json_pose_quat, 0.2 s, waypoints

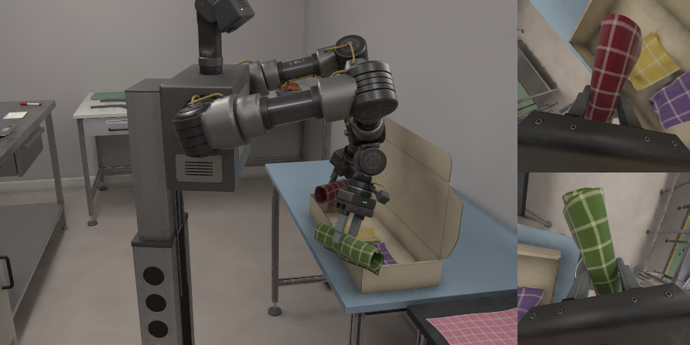R 407 -182 176, -28 -33 -90, -62 -65 44, 45. L 409 174 176, -28 34 -90, 65 -62 -44, 45. Base. Camera 313 -1363 776, -9 94 -34, 100 10 -1
{"right": {"position": [0.407, -0.182, 0.176], "rotation": [0.212, 0.906, -0.360, -0.072], "gripper": 0.045}, "left": {"position": [0.409, 0.174, 0.176], "rotation": [0.215, -0.899, -0.376, 0.066], "gripper": 0.045}, "base": [0.000, 0.000, 0.000]}

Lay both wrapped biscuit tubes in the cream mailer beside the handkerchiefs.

{"right": {"gripper": 0.040}, "left": {"gripper": 0.040}, "base": [0.000, 0.000, 0.040]}
